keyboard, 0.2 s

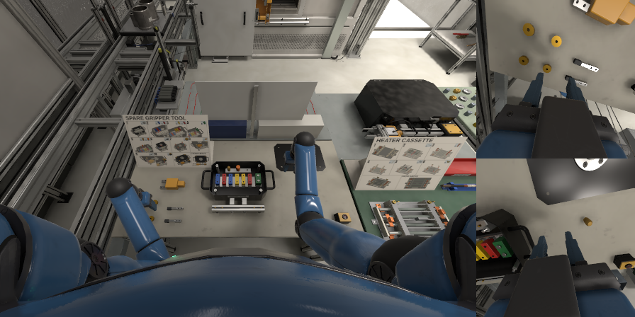R 256 785 431, -1 100 0, 100 1 0, 38. L -399 794 237, 0 100 0, 98 0 18, 48. Base. Head 0 58. Camera 906, 0 85 53, 100 0 0

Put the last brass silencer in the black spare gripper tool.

R> d46 f11 s6
